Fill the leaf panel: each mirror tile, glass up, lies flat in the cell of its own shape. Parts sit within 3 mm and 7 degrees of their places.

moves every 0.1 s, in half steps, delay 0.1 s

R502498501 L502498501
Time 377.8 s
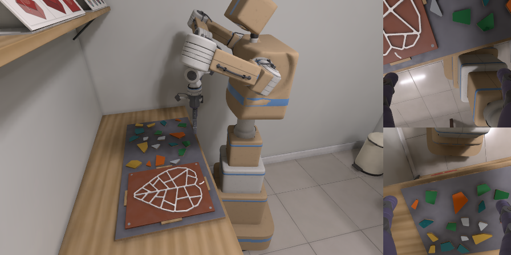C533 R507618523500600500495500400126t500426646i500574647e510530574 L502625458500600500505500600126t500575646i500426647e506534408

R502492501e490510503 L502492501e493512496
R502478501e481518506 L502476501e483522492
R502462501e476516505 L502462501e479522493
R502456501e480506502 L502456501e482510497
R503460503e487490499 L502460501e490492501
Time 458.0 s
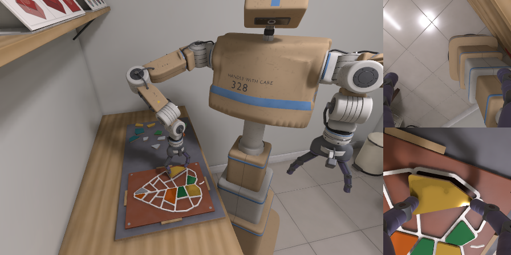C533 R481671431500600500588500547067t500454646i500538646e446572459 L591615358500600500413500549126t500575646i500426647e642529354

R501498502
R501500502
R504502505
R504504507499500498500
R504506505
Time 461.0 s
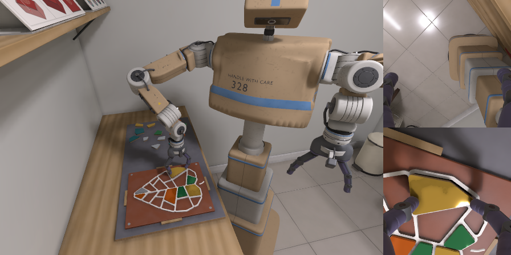C533 R482673432500600499589501547067t500455646i500538647e446573459 L591615358500600500413500549126t500575646i500426647e642529354

R501492502501500498500
hold
hold
R502496501
R503496503501498502500
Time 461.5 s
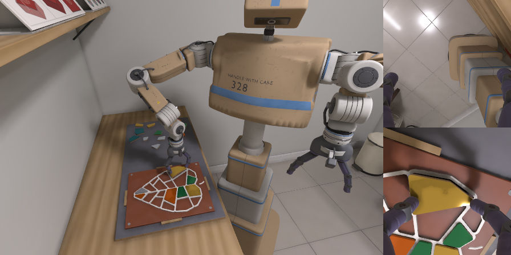C533 R482672432501600500588499547067t500455646i500538647e446573459 L591615358500600500413500549126t500575646i500426647e642529354

R506498505
R504502505
R503506503
R501506502
R501506502
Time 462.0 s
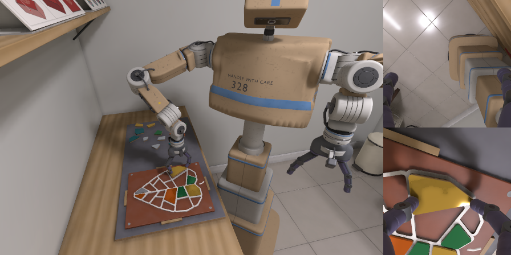C533 R482673432501600501588499547067t500455646i500538647e446573459 L591615358500600500413500549126t500575646i500426647e642529354

hold
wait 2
Rt500508500i500488498
Rt500504500i500496499
Rt500501500i500505500
Rt500499500i500509500
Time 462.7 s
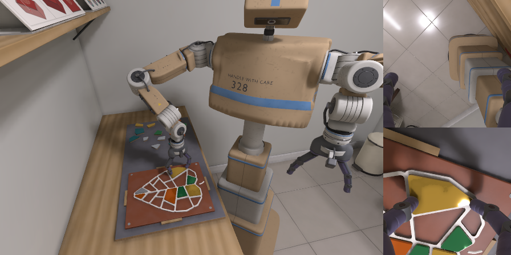C533 R482674432500600501588499547067t500454646i500538646e446574459 L591615358500600500413500549126t500575646i500426647e642529354

Ri500510500
Ri500506500
Ri500502500
hold
R501496502
R501492502
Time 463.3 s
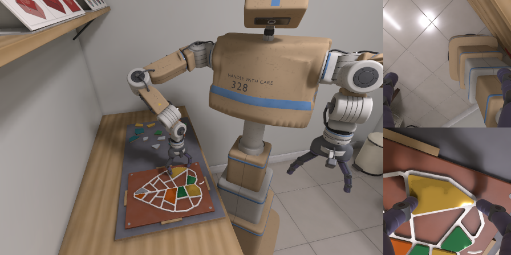C533 R482674432500600501588499547076t500453646i500547646e446574459 L591615358500600500413500549126t500575646i500426647e642529354

R501490502
hold
hold
hold
R501492502t500512500i500488500
R499488504
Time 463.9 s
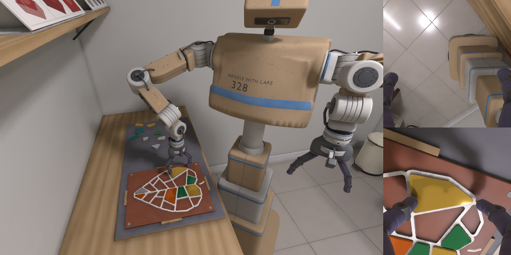C533 R482673432500600501588499547076t500453646i500546647e446573459 L591615358500600500413500549126t500575646i500426647e642529354

R497484520498490501500t500512500i500488500
R493486540498476501500t500512500i500488500
R484490567500462500500t500504500i500496500
R478494592500450500500t500504499i500493499
R475496607500440500500t500504500i500495500
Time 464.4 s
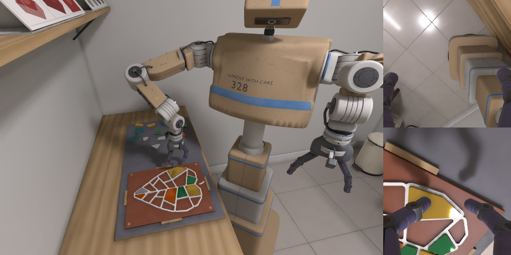C533 R480670442500600500577500564044t500470646i500531647e443571465 L591615358500600500413500549126t500575646i500426647e642529354

R472498612500434500500
R473502616500432500500t500501500i500498500
R474506614500434500500t500505499i500491498
R475506607500438500500t500503499i500496499
R476506598500442500500t500506499i500492498
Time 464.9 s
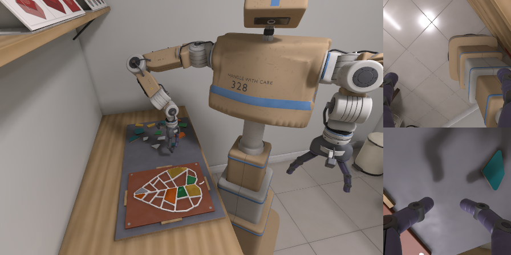C533 R472671472500600500528500596030t500476645i500523646e438568497 L591615358500600500413500549126t500575646i500426647e642529354

R483504578500452500500t500498501i500503501
R487502556500464500500
R493502533500480500500
R497502518500490500500
hold
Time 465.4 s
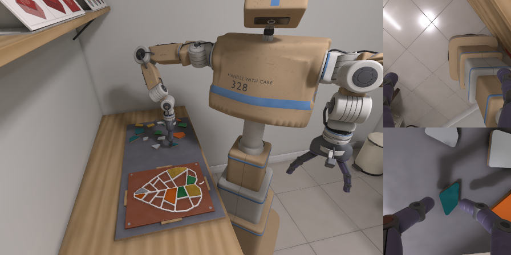C533 R468673488500600500497500600032t500475646i500524646e443563519 L591615358500600500413500549126t500575646i500426647e641529354

hold
R502498501
hold
R502500501t500505500i500496500
R502508501
R502516501t500505500i500496500
R502514499t500505500i500496500
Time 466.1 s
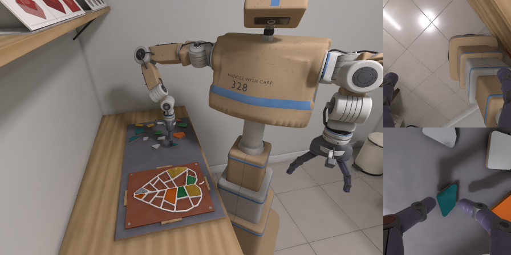C533 R468674488500600500496500600027t500478646i500522646e443563519 L591615358500600500413500549126t500575646i500426647e641529354

R502508499t500505500i500496500
Rt500505500i500496500
R502500501t500505500i500496500
Rt500505500i500496500
Rt500506500i500495500
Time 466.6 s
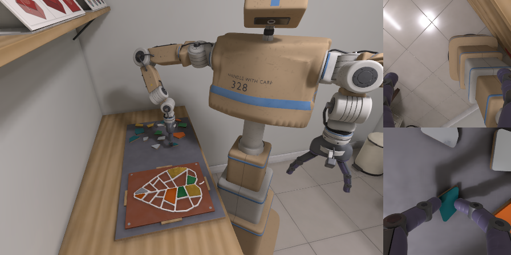C533 R468676488500600500496500600015t500485646i500517646e442565517 L591615358500600500413500549126t500575646i500426647e641529354

Rt500505500i500495500
Rt500504498i500494498
Rt500508496i500488495
Rt500511494i500483492
R502498501
R502490501
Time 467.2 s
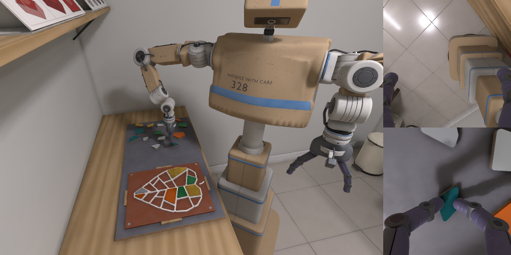C533 R468676488500600500496500600012t500487646i500516647e442565517 L591615358500600500413500549126t500575646i500426647e641529354

R501480498
R506476484499506502500
R508478464501512502500
R516482439500520500500
R522486419500528500500e480532410
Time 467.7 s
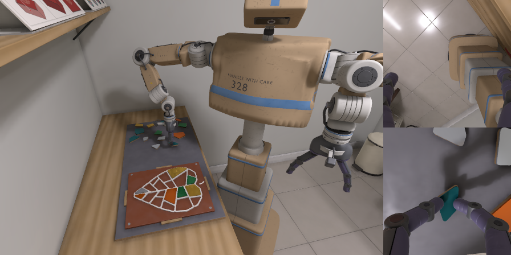C533 R469672483500600500501500600012t500487646i500516647e442564516 L591614358500600500413500549126t500575646i500426647e641529354

R529484404500534500500
R533484399500536500500
R540488399500538500500
R545492402500538500500
R551494402500538500500
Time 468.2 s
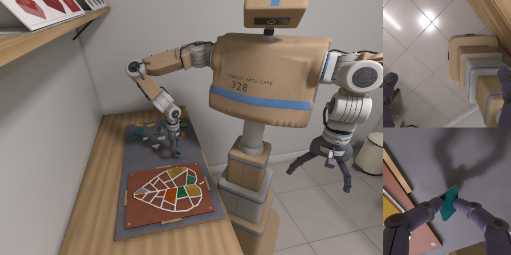C533 R477669457500600500532500595012t500487646i500516647e438572488 L591615358500600500413500549126t500575646i500426647e641529354

R555496407500536500500
R559498414500536500500e544508385
R558500425500532500500e547508403
R548502443500526500500
R536504460500520500500
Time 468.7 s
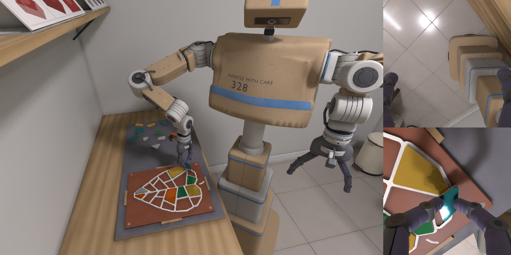C533 R491669434500600500559500581012t500487646i500516647e447575457 L591615358500600500413500549126t500575646i500426647e641529354

R521508479
R512510490498506501500
hold
R501500502
hold
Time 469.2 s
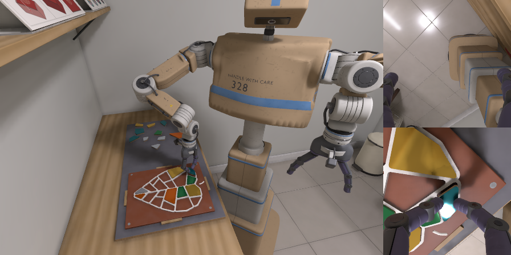C533 R495671429500600500565500576012t500487646i500516647e453578451 L591615358500600500413500549126t500575646i500426647e642529354

hold
R501500502
R501502502500498500500
R499504502
R499506502
R501508502
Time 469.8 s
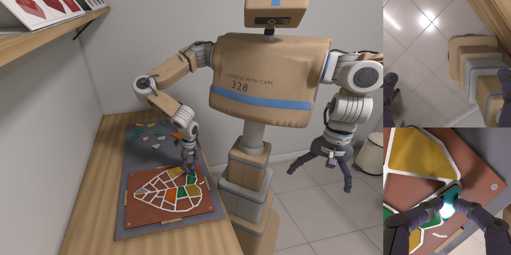C533 R495672429500600500565500576012t500487646i500516647e453579451 L591615358500600500413500549126t500575646i500426647e642529354

R501506502
R501504502
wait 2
Rt500510496i500485494
Rt500504498i500492497
R503498503t500497499i500499499
Rt500495500i500502500
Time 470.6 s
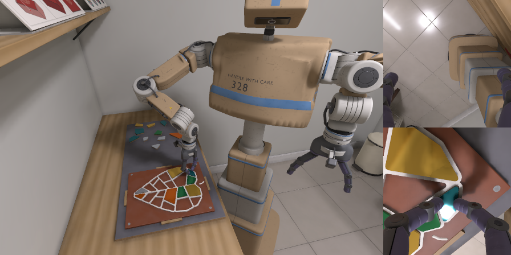C533 R495674429500600500565500576012t500487646i500516647e453580451 L591615358500600500413500549126t500575646i500426647e642529354

Rt500495500
hold
R501496502t500499500
R499492502
hold
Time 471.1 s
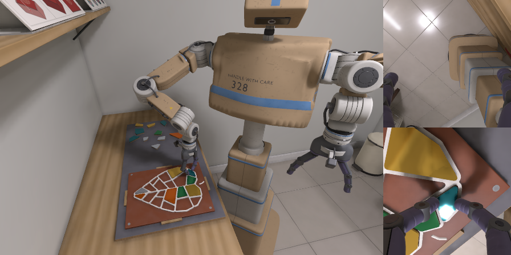C533 R495674429500600500565500576019t500482646i500517647e453580451 L591615358500600500413500549126t500575646i500426647e642529354

R501494502
hold
hold
hold
R501492502t500489500i500511500
R497486505
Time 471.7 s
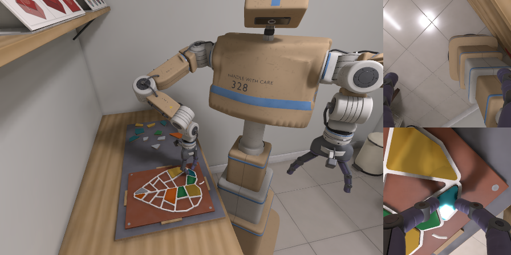C533 R495673429500600500565500576020t500481646i500518647e453579451 L591615358500600500413500549126t500575646i500426647e642529354

R486484517500492500500
R471486531500482500500
R453490553500470500500
R437494572500460500500
R427496586500452500500
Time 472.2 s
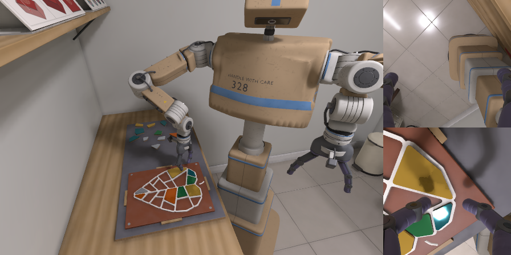C533 R489670435500600500555500584041t500471646i500528647e447576458 L591615358500600500413500549126t500575646i500426647e642529354

R420498592500450500500
R420500592502448499500
R418500592502446499500
R418502592500446500500
R418506592498446501500
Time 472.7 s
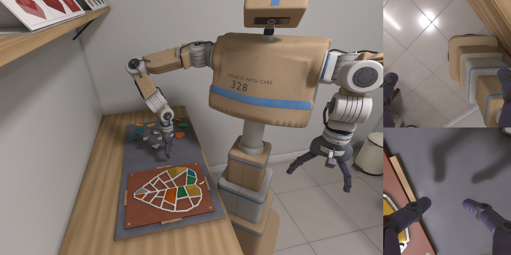C533 R468670459500600500513500599041t500471646i500528647e438570491 L591615358500600500413500549126t500575646i500426647e642529354

R423506587500450500500
R431504578500454500500
R447502561500462500500
R463500544499474502500
R479500527499484502500
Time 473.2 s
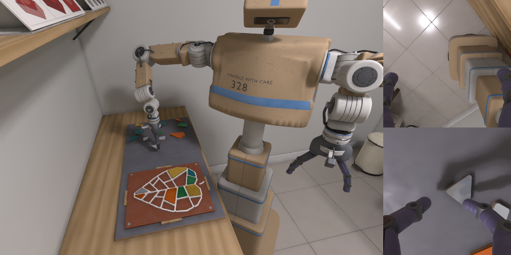C533 R448672481501600500469500595041t500471646i500528647e442562517 L591614358500600500413500549126t500575646i500426647e641529354

R490502515501492502500
hold
R502498501500498500500
hold
hold
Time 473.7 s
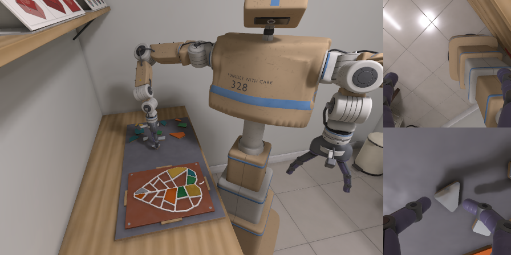C533 R446673484500600500463500593041t500471646i500528647e443561520 L590615358500600500413500549126t500575646i500426647e641529354

hold
hold
hold
R504498499
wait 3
R502506501t500505500i500495500
R502514499
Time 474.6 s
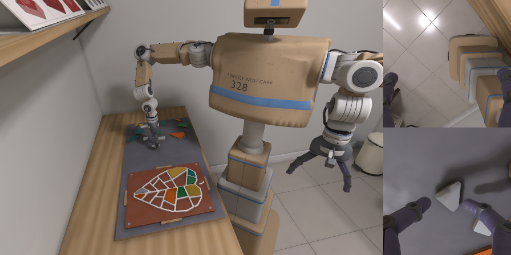C533 R446673483500600500463500593041t500471646i500528647e443561520 L591615358500600500413500549126t500575646i500426647e641529354

R504514499t500505500i500495500
R504508499t500505500i500495500
Rt500505500i500495500
Rt500505500i500495500
Rt500505500i500495500
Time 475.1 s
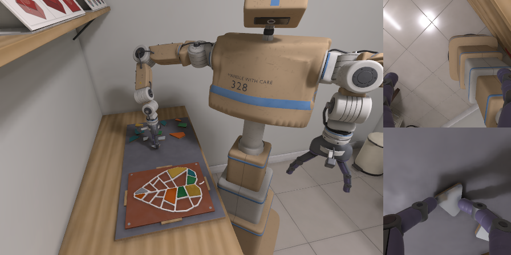C533 R446676483500600500463500593025t500479646i500521647e442563518 L591615358500600500413500549126t500575646i500426647e641529354

Rt500505500i500494500
Rt500505500i500494500
Rt500501500i500498499
Rt500505498i500492497
Rt500509496i500485494
Rt500511495i500482493
R502488501
R504478499500502500500
